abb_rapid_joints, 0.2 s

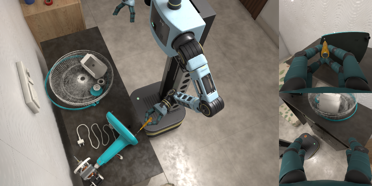R joints -54 -3 65 131 -94 92 -173, 158 -389 994, 49 41 -77, 63 -77 -1, 112, tips 19 -66 131, 19 66 131, -19 66 131, -19 -66 131. L joints -17 59 -65 109 -74 -89 -137, 297 337 911, 92 37 -14, 38 -92 3, 7, tips 17 11 131, 19 -13 131, -19 -6 130, -19 5 130. Torso joints 836. Camera 596 772 2234, -22 -42 -88, -92 39 4
T_ROB_R: MoveAbsJ [-53.5,-3.5,64.9,130.8,-94.2,92.5,-172.8], vmax, fine, tool0;
T_ROB_R: g_MoveTo 111.7;
T_ROB_R: Set_thumb [18.6,-65.9,131.2];
T_ROB_R: Set_index [18.6,65.7,131.2];
T_ROB_R: Set_middle [-18.6,65.7,131.2];
T_ROB_R: Set_ring [-18.6,-65.7,131.2];
T_ROB_L: MoveAbsJ [-16.8,58.6,-65.5,108.8,-74.2,-88.9,-137.0], vmax, fine, tool0;
T_ROB_L: g_MoveTo 7.5;
T_ROB_L: Set_thumb [17.5,10.8,131.0];
T_ROB_L: Set_index [18.6,-12.9,131.0];
T_ROB_L: Set_middle [-18.6,-5.8,130.0];
T_ROB_L: Set_ring [-18.6,4.8,130.0];
Set_torso [835.9];

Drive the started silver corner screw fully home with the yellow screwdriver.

T_ROB_L: MoveAbsJ [-18.4,57.4,-62.8,110.1,-74.8,-88.0,-102.1], vmax, fine, tool0;
T_ROB_L: g_MoveTo 0.0;
T_ROB_L: Set_thumb [17.5,-6.2,123.0];
T_ROB_L: Set_index [22.6,14.1,116.0];
T_ROB_L: Set_middle [-18.6,17.2,116.0];
T_ROB_L: Set_ring [-18.6,-17.2,116.0];
